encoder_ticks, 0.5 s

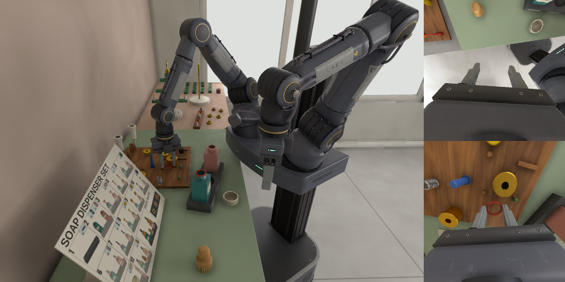R joints -18 44 -21 106 -10 33 114, 452 -185 59, 0 0 -100, -98 22 0, 36. L joints 3 4 1 105 -21 71 -39, 383 292 282, 0 0 -100, -70 -71 0, 65. Torso joints 519. Base. Camera 768 644 672, -47 -73 -50, -84 54 0
1848,2544,1811,3259,1930,2421,3342,36,2079,2097,2057,3243,1807,2855,1599,65,519,0,0,2048

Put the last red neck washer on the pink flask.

1735,2356,1852,3394,1844,2518,3303,30,2079,2098,2057,3243,1807,2854,1599,65,520,0,0,2048
